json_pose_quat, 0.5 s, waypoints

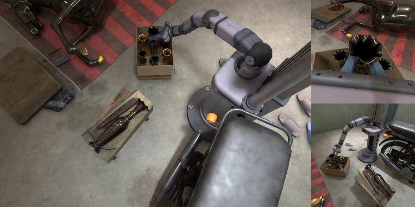R 725 -26 335, 76 32 -57, 38 -92 -1, 41. Camera 73 650 1517, 22 -24 -95, -74 -67 0
{"arm": {"position": [0.725, -0.026, 0.335], "rotation": [0.096, -0.870, -0.169, -0.453], "gripper": 0.041}}

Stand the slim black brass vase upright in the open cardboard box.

{"arm": {"position": [0.722, -0.027, 0.329], "rotation": [0.099, -0.867, -0.168, -0.458], "gripper": 0.032}}
